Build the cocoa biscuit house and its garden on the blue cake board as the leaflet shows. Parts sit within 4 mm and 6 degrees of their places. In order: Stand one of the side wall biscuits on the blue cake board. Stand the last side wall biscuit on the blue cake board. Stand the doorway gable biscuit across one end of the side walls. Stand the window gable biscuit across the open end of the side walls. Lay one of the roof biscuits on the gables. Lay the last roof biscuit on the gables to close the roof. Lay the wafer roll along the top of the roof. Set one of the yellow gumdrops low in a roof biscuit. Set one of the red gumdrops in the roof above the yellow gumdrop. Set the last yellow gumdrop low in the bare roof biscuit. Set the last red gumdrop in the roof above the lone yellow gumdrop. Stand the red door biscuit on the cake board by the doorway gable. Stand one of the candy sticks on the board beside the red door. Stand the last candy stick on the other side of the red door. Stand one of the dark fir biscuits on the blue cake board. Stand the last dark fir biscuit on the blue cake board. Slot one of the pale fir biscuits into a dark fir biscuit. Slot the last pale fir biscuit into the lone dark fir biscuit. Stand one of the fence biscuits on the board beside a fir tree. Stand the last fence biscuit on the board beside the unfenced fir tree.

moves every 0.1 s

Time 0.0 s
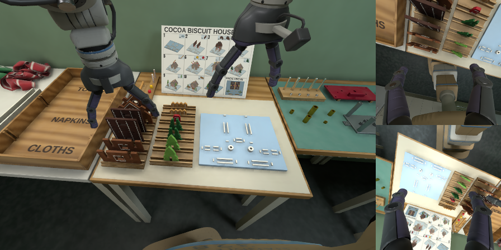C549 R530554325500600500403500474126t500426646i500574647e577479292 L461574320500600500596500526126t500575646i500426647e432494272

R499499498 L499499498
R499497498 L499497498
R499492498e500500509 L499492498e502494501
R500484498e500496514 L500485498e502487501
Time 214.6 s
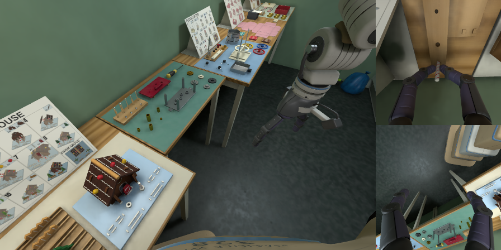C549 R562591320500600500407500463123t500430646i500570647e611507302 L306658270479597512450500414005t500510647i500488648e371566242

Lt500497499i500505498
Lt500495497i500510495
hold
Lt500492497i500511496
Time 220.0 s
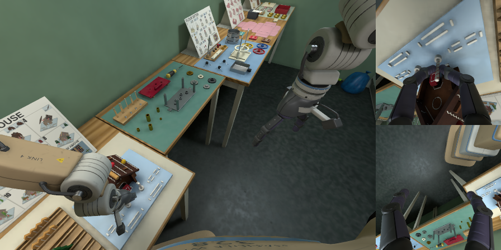C549 R562591320500600500407500463123t500430646i500570647e610508302 L445653293492597524412505452003t500509647i500489647e409551282

L499502498
L499502498
L499502499
L499503499
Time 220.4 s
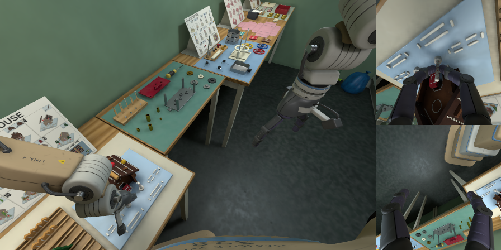C549 R562591320500600500407500463123t500430646i500570647e610508302 L445655293492597524412505452003t500509647i500489647e409552282

L499503498
L500504498
L500503499
hold
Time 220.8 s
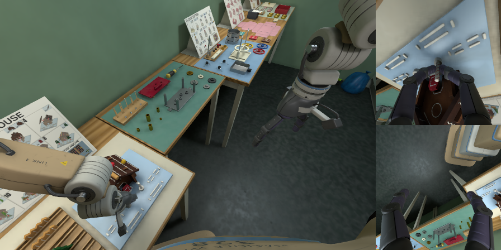C549 R562591320500600500407500463123t500430646i500570647e610508302 L445657293492597524412505452003t500509647i500489647e409554281

hold
L499499498
hold
hold
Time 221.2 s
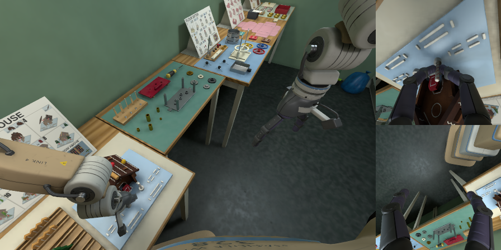C549 R562591320500600500407500463123t500430646i500570647e610508302 L445656293492597524412505452003t500509647i500489647e409554281

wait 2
Lt500495498i500508497
Lt500498499i500503499
L499498499t500501500i500499500
Lt500503500i500497500
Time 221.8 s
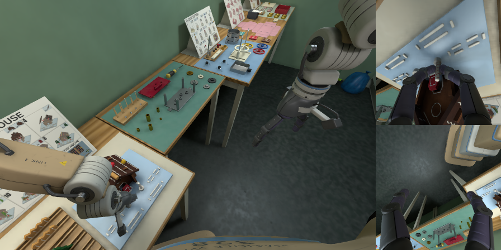C549 R562591320500600500407500463123t500430646i500570647e610508302 L445656293492597524412505452006t500510647i500487648e409554281

L500499499t500505500i500495500
Lt500510499i500492499
Lt500507499i500496499
hold
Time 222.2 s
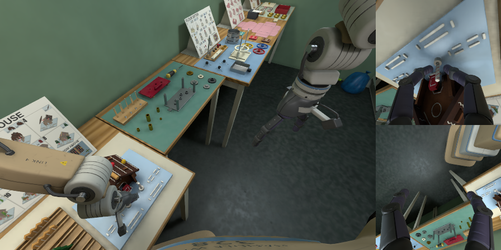C549 R562591320500600500407500463123t500430646i500570647e610508302 L445656293492597524412505452021t500519646i500481647e409554281

hold
hold
L499489499
L499478499
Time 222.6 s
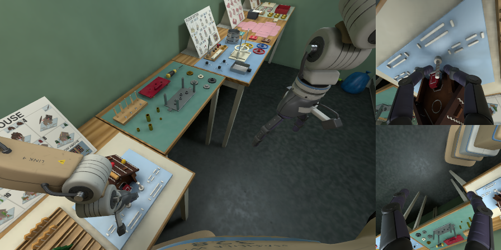C549 R562591320500600500407500463123t500430646i500570647e610508302 L445655293492597524412505452021t500519646i500482646e409553281

L497468498
L495461497499500499500
L491459496
L488461495498500500500e487466496
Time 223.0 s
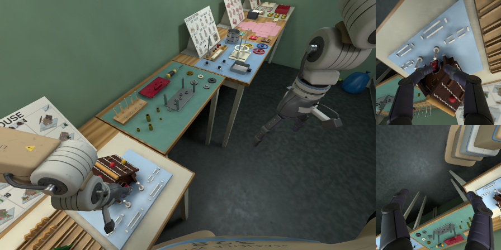C549 R562591320500600500407500463123t500430646i500570647e610508302 L443638292493597524412506452021t500519646i500482646e405541281

L488463494498500500500e487466494
L490463494498500500500e486467492
L493470496e490475493
L494480497499500500500e494483494
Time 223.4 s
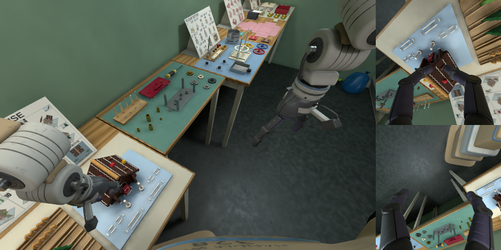C549 R562591320500600500407500463123t500430646i500570647e610508302 L439625291493597522412505452021t500519646i500482646e400529279

L497489498e496491496
hold
hold
hold
hold
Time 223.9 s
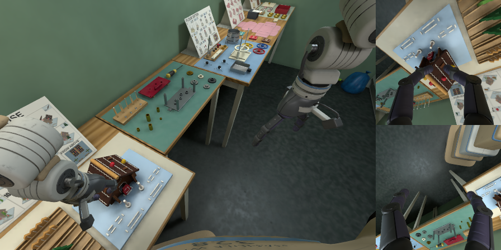C549 R562590320500600500407500463123t500430646i500570647e610507302 L438623290494597521412505452021t500519646i500482646e399526278

B498494500
B495483500
B492471501
B489461501
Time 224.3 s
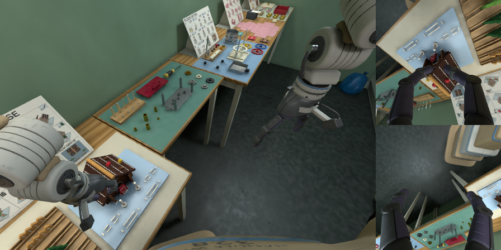C549 R563590320501600500407500463123t500430646i500570647e612508302 L439623290494598521412505452021t500519646i500482646e401526278

B487454500
B486451500
B486452501
B487456501
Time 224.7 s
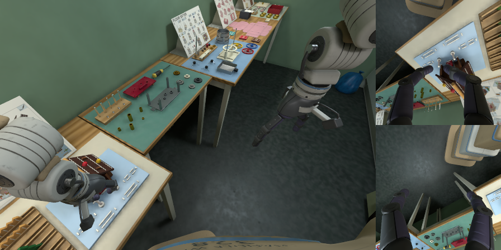C549 R562591320500600500407500463123t500430646i500570647e609507302 L438623290493598521412504452021t500519646i500482646e399526278

L498499499 B490466500
B493476500
B497487500
hold
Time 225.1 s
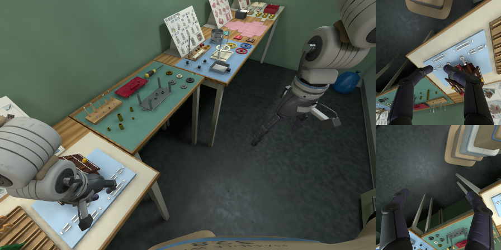C549 R561591320500600500407500463123t500430646i500570647e607507303 L437623291493598521412504452021t500519646i500482646e396526277

hold
hold
hold
R502499498 L493501493500499500500t500504500i500496500
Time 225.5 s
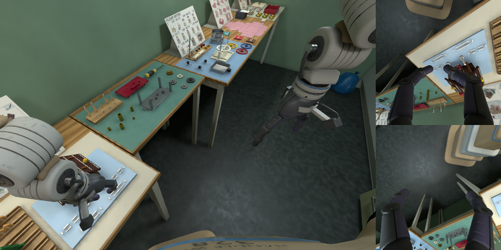C549 R562590320500600500407500463123t500430646i500570647e610507302 L439623290494598521412505452021t500519646i500482646e399526278

L480505487499498499500t500515500i500485500
L466508481497495496500
L457510478494491493500
L451510474492488491500
